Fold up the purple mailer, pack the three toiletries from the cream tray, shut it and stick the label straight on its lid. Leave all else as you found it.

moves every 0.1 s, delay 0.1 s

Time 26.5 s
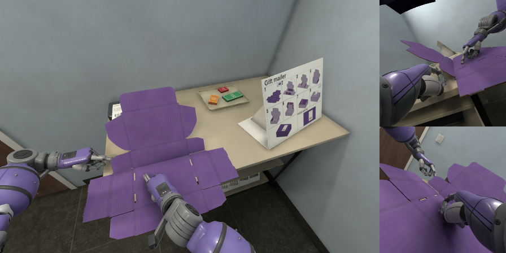C546 R471636299477592531448461576000t533578594i527610621m505541564r490538559e558606225 L415633319549587508423547457000t533422594i529390621m505460564r490462559e403584246

Ri502493503
hold
L500501500499500500500
L501502499495500499500
L501503497491501498500
L502503496490502498500
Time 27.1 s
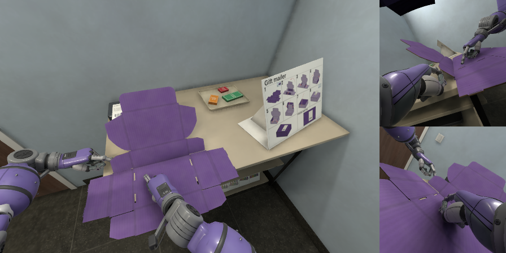C546 R472636299478592531448462576000t533578594i529611621m505541564r490538559e558606225 L415633319549587505423546455000t533422594i529390621m505460564r490462559e403584247

L503502494491501498500
L508496485496499500500
L513488474503498503500e490507449
Ri502492502 L520483471507496504500
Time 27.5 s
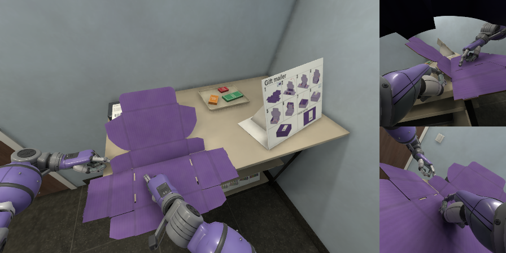C546 R472636299478592531448462576000t533578594i529611621m505541564r490538559e558606225 L417633314551586495424542451000t533422594i529390621m505460564r490462559e403584245

L530481476508494504500
Rt499498502i501491502 L539483485508492504500i500500501
Ri501491503 L543489498507491503500
L544498510505489501500i501499500
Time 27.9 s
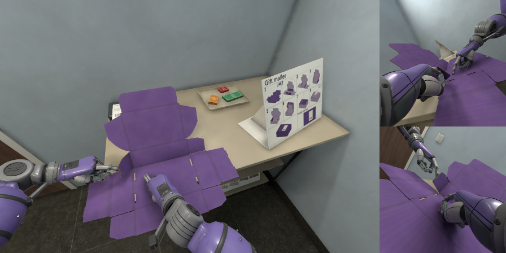C546 R472636299478592531448462576000t533578594i529611621m505541564r490538559e558606225 L429626305544589508425542449000t533422594i528392622m505460564r490462559e402587221

Ri501490503 L541507519504487500500
L532514523503486499500i501498499
Ri501490503 L522519522502486498500i501498499
L511517515501489499500
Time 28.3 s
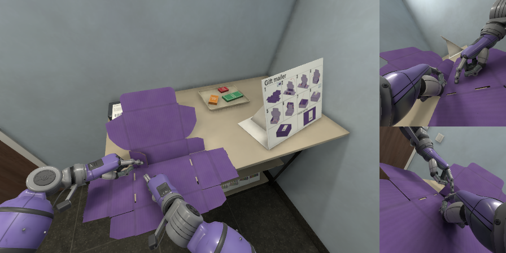C546 R472636299478592531448462576000t532578594i529610621m505541564r490538559e558606225 L446628312540589521435544438000t533422594i529391622m505460564r490462559e412594216

L504509507501494500500i500499499
hold
L500501500
Ri501490504 L497495496500503500500i499500500
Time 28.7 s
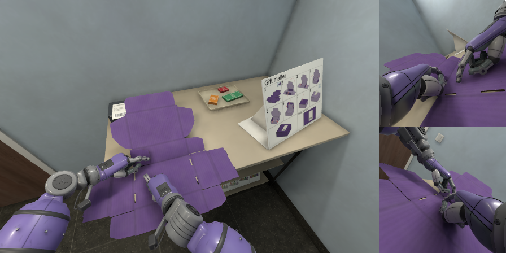C546 R472636299478592531448462576000t532578594i529610621m505541564r490538559e558606225 L449632316539588527443546432000t533422594i530389621m505460564r490462559e417597216

L492487489499509501500
L485482483499513501500i499501501
Rt500499502 L477483480498514501500
L470489481497513500500
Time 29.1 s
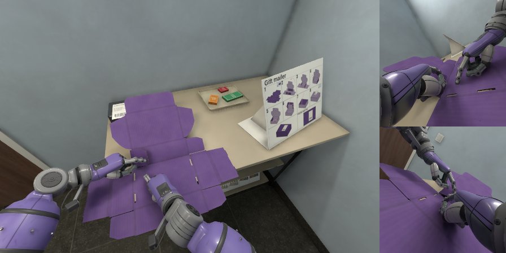C546 R472636299478592531448462576000t532578595i529610622m505541564r490538559e558606225 L446627312540589522435545438000t533422594i529389621m505460564r490462559e412594216

L465495485497511500500
R500500499i501491503 L467495482498508500500
R500486499 L473491473
R500473499t501500500 L484487476499497502500
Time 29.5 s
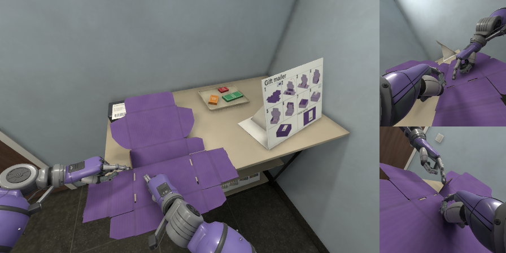C546 R472636299478593531448462577000t532577596i529610622m505541564r490538559e558606225 L433624303543590513426543448000t533422594i528390622m505460564r490462559e403587216

R500465500t500501499i500499500 L498485491500491505500
R511471504496502501500t500501498i499506498 L507485504500487507500
R532483511491504503500i499507497 L509485509500486508500
R546489515487506505500i499506498e533492514 L510485510501485508500
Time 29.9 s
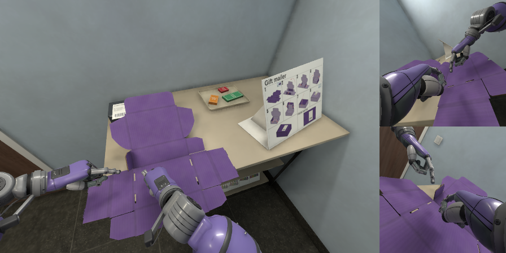C546 R474624300479594528448465578000t533578595i530604624m505541564r490538559e558606228 L430618298535592517429538440000t533422594i528390622m505460564r490462559e403584206

R549492516486506505500 L510485509501485508500
R550492517486507505500 L507488507501489506500
R550492516486507505500 L503494503501495503500
R551492516485507505500
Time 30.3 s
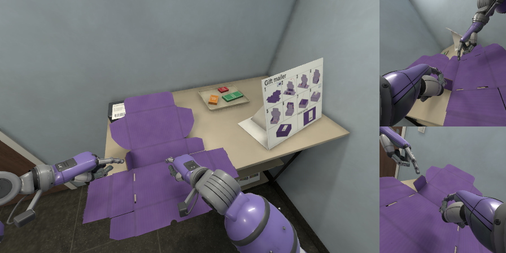C546 R494619306474596512458478588000t533578594i529610622m505541564r490538559e573602234 L433612302521595523439531427000t533422594i528390622m505460564r490462559e403583203

R550493517486506506500
R551493517486506506500
R551492516485507505500
R550493516485507505500
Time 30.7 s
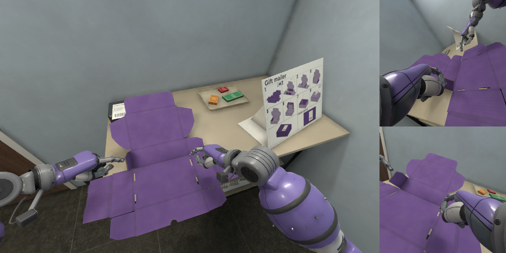C546 R516616312466594494468494595000t533578594i529610622m505541564r490538559e586595237 L433611303520595524440531426000t533422594i528390622m505460564r490462559e403583202

R550493516486507505500
R551493516486506506500
R551493516486506506500
R549494516486507505500
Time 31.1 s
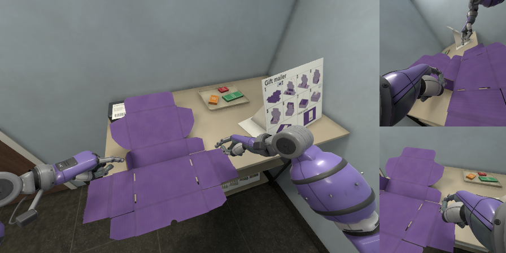C546 R538612319457588478478513597000t533578594i529610622m505541564r490538559e596587241 L433611303520595524440531427000t533422594i528390622m505460564r490462559e403583203

R549493516486507505500
R551493516486507505500
R550494515486506505500
R538495512489505504500
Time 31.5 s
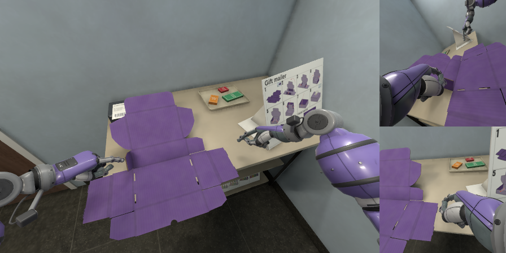C546 R559609325447578466485532594000t533578594i529610622m505541564r490538559e601580247 L433611303520595524440531427000t533422594i528390622m505460564r490462559e403583203

R518497506
hold
hold
hold
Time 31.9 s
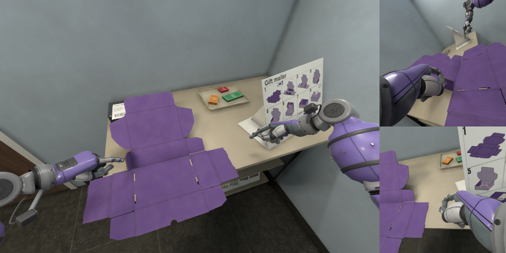C546 R569607328443572460488540591000t533578594i529610622m505541564r490538559e602576252 L433611303520595524440531426000t533422594i528390622m505460564r490462559e403583202

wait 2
R500501500
hold
R500501500
hold
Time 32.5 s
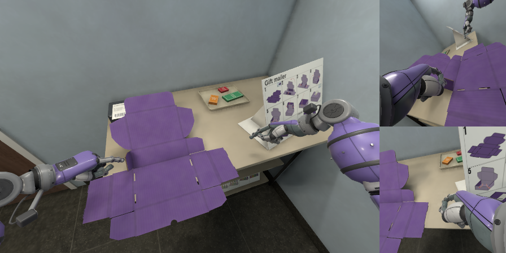C546 R569608328443572461488540591000t533578594i529610622m505541564r490538559e602576252 L433611303520595524440531427000t533422594i528390622m505460564r490462559e403583203

hold
Rt496498505i492494503
Rt490482518i493484504
Rt489474522i495484504
Rt491475518i499484503
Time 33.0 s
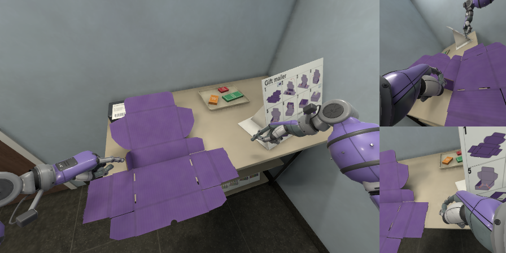C546 R569608328443572461488540591000t526569606i522599625m505541564r490538559e602576252 L433611303520595524440531427000t533422594i528390622m505460564r490462559e403583203

Rt494476511i499486501
Rt495479507
Rt496481505i500494499
Rt497483503i500495499
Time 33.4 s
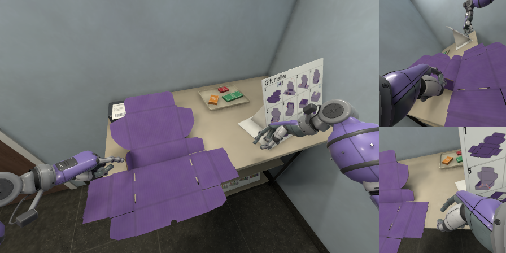C546 R569608328443572461488540591008t518539622i521583627m505541564r490538559e602576252 L433611303520595524440531427000t533422594i528390622m505460564r490462559e403583203

Rt498488501i500495499
Rt498491501
Rt499495501
hold
